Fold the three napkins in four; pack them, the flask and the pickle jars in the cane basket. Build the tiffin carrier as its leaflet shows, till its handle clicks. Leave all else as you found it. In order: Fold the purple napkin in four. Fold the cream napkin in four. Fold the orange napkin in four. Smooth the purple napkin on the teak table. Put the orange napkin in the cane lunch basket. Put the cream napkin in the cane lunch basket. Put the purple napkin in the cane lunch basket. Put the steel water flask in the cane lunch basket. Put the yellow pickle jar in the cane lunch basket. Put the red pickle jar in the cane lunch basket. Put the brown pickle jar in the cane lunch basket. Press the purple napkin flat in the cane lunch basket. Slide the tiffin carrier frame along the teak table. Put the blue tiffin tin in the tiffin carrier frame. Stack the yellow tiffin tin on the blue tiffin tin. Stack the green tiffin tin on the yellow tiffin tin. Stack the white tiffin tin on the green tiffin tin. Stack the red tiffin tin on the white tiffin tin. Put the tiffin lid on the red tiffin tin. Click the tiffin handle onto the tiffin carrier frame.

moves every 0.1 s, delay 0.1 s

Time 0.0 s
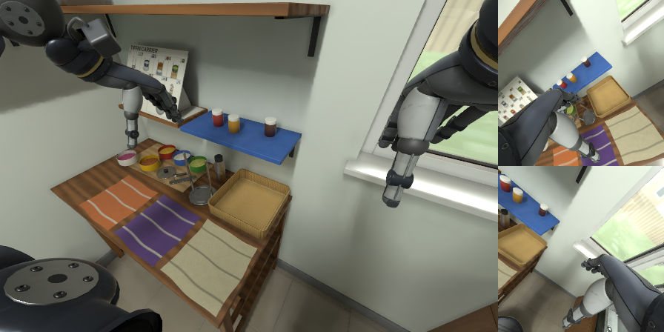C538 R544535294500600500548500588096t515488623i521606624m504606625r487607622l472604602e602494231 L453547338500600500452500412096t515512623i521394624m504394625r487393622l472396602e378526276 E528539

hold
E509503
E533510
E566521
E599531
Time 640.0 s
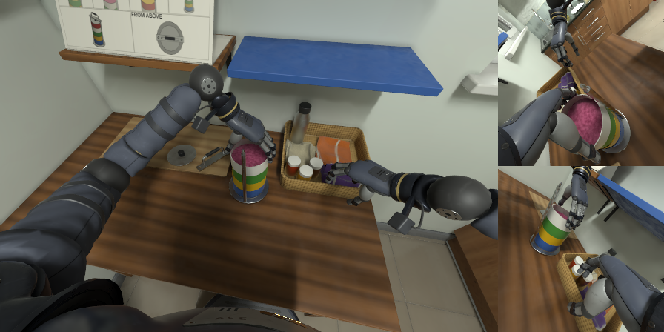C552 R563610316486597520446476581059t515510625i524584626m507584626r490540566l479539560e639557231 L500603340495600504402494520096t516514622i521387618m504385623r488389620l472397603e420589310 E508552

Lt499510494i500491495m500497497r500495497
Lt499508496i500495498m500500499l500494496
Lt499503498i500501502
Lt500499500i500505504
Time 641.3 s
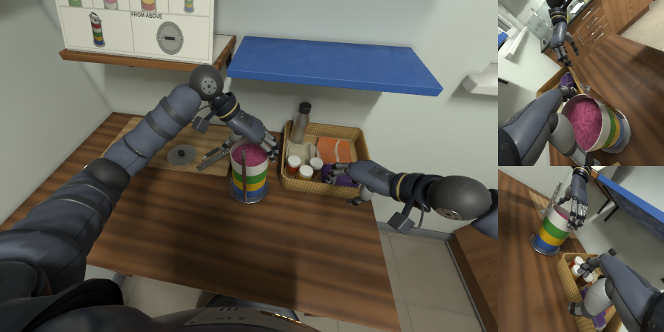C552 R563610316486597520446476581059t515510625i524584626m507584626r490540566l479539560e639557231 L500603340494600504402494520096t515524615i521380615m504380616r487379613l472385594e420589310 E508552

L500484500
L498480501499499499500
L495483501497499497500t500501500
L488488502497499496500
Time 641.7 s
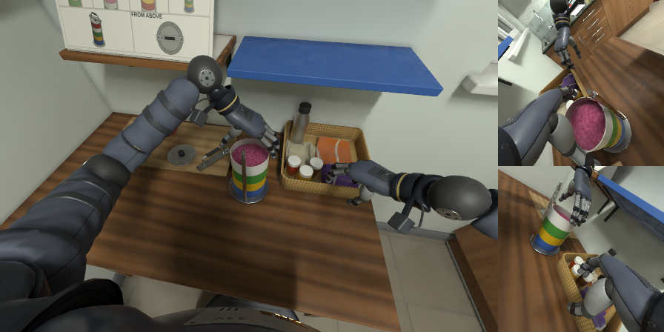C552 R563610316486597520446476581059t515510625i524584626m507584626r490540566l479539560e639557231 L500597340496600503402495520096t515526615i521380615m504380616r487379613l473386595e420586312 E508552

L480493504498500497500
L475496505
L472498505
L478499504
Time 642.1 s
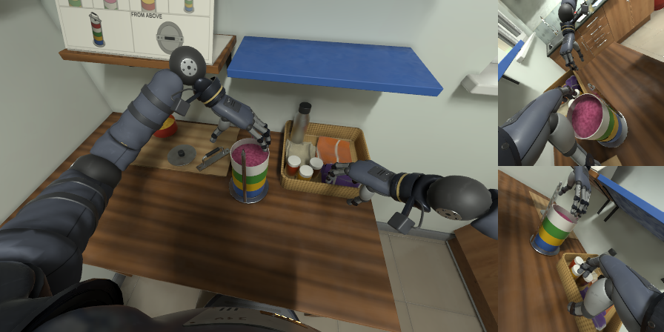C552 R563610315486597520446476580059t515510625i524584626m507584626r490540566l479539560e639557231 L491594342499600500402499520096t515526615i521380615m504380616r487379613l473386595e414585309 E508552

hold
hold
hold
L498500501
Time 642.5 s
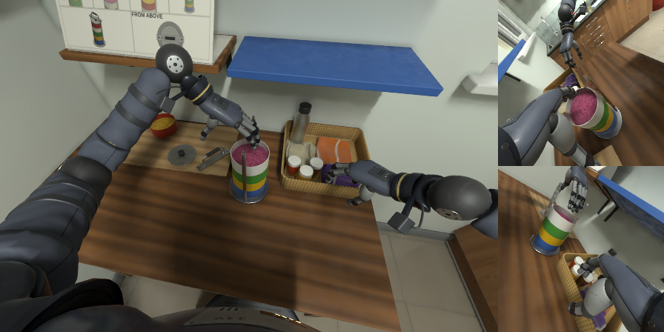C552 R563610315486597520446476581059t515510625i524584626m507584626r490540566l479539560e639557231 L487594343499600500402499520096t515526615i521380615m504380616r487379613l473386595e412585308 E508552

L486500503
L474499505500499499500
L468500506499497499500
L467502507500495500500i500499500l499497497
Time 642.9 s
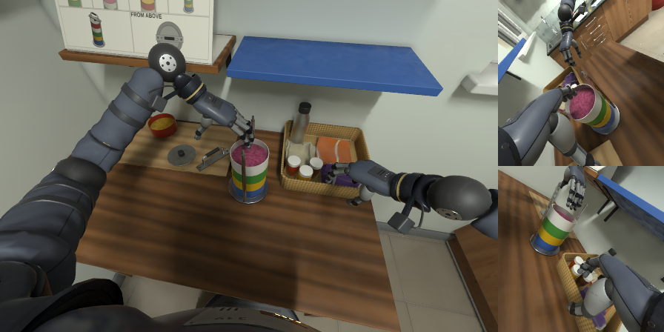C552 R563610315486597520446476580059t515510625i524584626m507584626r490540566l479539560e639557231 L480594344500600500402500519096t515526615i521380615m504380616r487379613l473386595e406584305 E508552

L466504507500492500500
L466506506500489500500t500501499m500499499r500499500l499496497
L465506506500488500500
L464507506500488500500m500499500
